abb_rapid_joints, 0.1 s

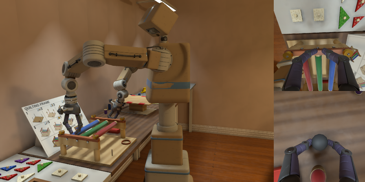R joints 79 25 -124 95 -55 -44 -84, 436 -286 31, 45 -22 -87, -44 -90 0, 36, tips 0 -26 145, 0 27 146. L joints 103 34 -122 82 -66 13 -54, 446 330 161, 0 -1 -100, 98 -21 0, 11, tips 0 15 145, 0 -13 146. Torso joints 585. Base. Camera -51 1306 548, 17 -97 -18, -98 -17 -3
T_ROB_R: MoveAbsJ [79.1,25.2,-123.9,95.3,-55.2,-43.7,-83.5], vmax, fine, tool0;
T_ROB_R: g_MoveTo 36.1;
T_ROB_R: Set_thumb [0.0,-25.8,145.4];
T_ROB_R: Set_index [0.0,26.9,146.1];
T_ROB_L: MoveAbsJ [102.5,34.4,-121.7,82.4,-66.1,13.1,-54.3], vmax, fine, tool0;
T_ROB_L: g_MoveTo 10.6;
T_ROB_L: Set_thumb [0.0,14.5,145.1];
T_ROB_L: Set_index [0.0,-12.6,145.7];
Set_torso [585.1];
Set_base [0.0,0.0,0.0];

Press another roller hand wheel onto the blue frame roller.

T_ROB_R: MoveAbsJ [81.9,31.7,-120.7,102.8,-50.3,-41.0,-83.6], vmax, fine, tool0;
T_ROB_R: g_MoveTo 21.1;
T_ROB_R: Set_thumb [0.0,0.8,134.8];
T_ROB_R: Set_index [0.0,-11.6,128.0];
T_ROB_L: MoveAbsJ [102.1,28.3,-122.6,71.7,-66.9,17.8,-57.9], vmax, fine, tool0;
T_ROB_L: g_MoveTo 0.7;
T_ROB_L: Set_thumb [0.0,12.6,144.7];
T_ROB_L: Set_index [0.0,-9.1,144.1];
